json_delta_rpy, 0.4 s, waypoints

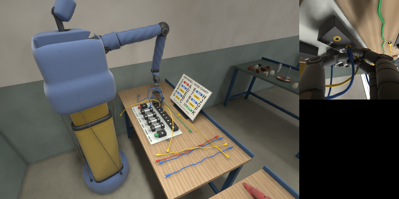R -165 -659 920, -56 34 -76, -70 -68 21, 0, tips 0 -13 158, 15 15 161, -15 4 157. Base. Camera -1199 88 1847, 70 -44 -57, -55 -84 -2

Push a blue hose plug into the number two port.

{"arm": {"position": {"x": 0.0, "y": -0.2, "z": -6.2}, "rotation": {"roll": 0.4, "pitch": 0.7, "yaw": 0.0}, "thumb": {"thumb_x": 0.0, "thumb_y": 10.0, "thumb_z": -6.0}, "index": {"index_x": 0.0, "index_y": -12.6, "index_z": -6.1}, "middle": {"middle_x": 0.0, "middle_y": -3.0, "middle_z": -2.0}}, "base": {"forward": -0.1, "left": 0.0, "turn_left": -0.1}}
